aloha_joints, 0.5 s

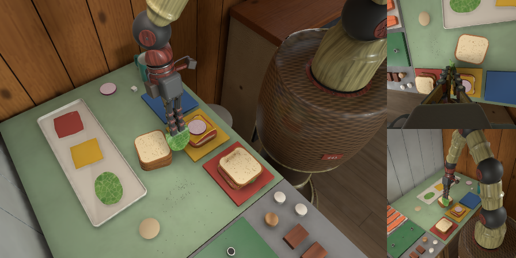R joints 83 20 25 104 20 39 -44, 153 -478 145, 20 13 -97, -80 -56 -24, 2. Torso joints 294. Base. Camera 616 -441 759, -59 2 -80, 4 100 0
[1.442, 0.341, 0.434, 1.815, 0.349, 0.681, -0.770, 0.02, 0.294, 0.000, 0.000, 0.000]

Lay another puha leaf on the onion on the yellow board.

[1.557, 0.233, 0.521, 1.968, 0.464, 0.658, -1.008, 0.00, 0.294, 0.000, 0.000, 0.000]
